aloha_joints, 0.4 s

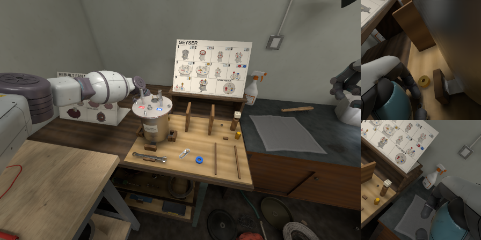R joints 143 80 -93 119 -94 73 -151, 637 -386 371, 0 1 -100, 98 19 0, 11, tips 24 36 133, 26 80 136, 9 54 93. L joints 116 40 -110 61 136 -51 -71, 887 274 25, 0 0 -100, -33 95 0, 11, tips 25 -36 134, 26 -80 135, 8 -55 93. Torso joints 419. Base. Head 11 40. Camera 226 16 582, 76 14 -64, 19 -98 0
[2.026, 0.701, -1.917, 1.058, 2.374, -0.899, -1.231, 0.09, 0.025, -0.036, 0.134, 0.026, -0.080, 0.135, 0.008, -0.055, 0.093, 2.488, 1.403, -1.629, 2.074, -1.640, 1.270, -2.627, 0.09, 0.024, 0.036, 0.133, 0.026, 0.080, 0.136, 0.009, 0.054, 0.093, 0.419, 0.000, 0.000, 0.000, 0.189, 0.694]

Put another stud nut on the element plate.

[2.009, 0.696, -1.909, 1.047, 2.371, -0.895, -1.239, 0.10, 0.024, -0.035, 0.134, 0.026, -0.080, 0.135, 0.008, -0.055, 0.093, 2.488, 1.403, -1.629, 2.074, -1.640, 1.270, -2.628, 0.09, 0.024, 0.036, 0.133, 0.026, 0.080, 0.136, 0.009, 0.054, 0.092, 0.419, 0.000, 0.000, 0.000, 0.188, 0.694]
